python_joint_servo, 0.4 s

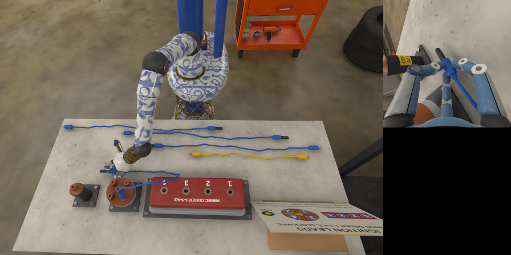R joints 20 60 2 81 -75 42 -58, 602 -345 38, 11 -70 -71, -12 70 -71, 18, tips 0 -14 145, 16 8 146, -17 8 146. Torso joints 548. Base. Camera 965 66 1014, -52 -5 -85, -3 100 -3
arm.servo_j([0.344, 1.049, 0.038, 1.412, -1.301, 0.738, -1.018])
arm.gripper.move(0.018)
arm.move_thumb(0.000, -0.014, 0.145)
arm.move_index(0.016, 0.008, 0.146)
arm.move_middle(-0.017, 0.008, 0.146)
torso.move(0.548)
base.move(0.000, 0.000, 0.000)

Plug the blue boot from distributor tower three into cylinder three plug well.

arm.servo_j([0.352, 1.009, 0.050, 1.424, -1.276, 0.753, -1.056])
arm.gripper.move(0.003)
arm.move_thumb(0.000, -0.011, 0.144)
arm.move_index(0.007, 0.004, 0.141)
arm.move_middle(-0.008, 0.005, 0.142)
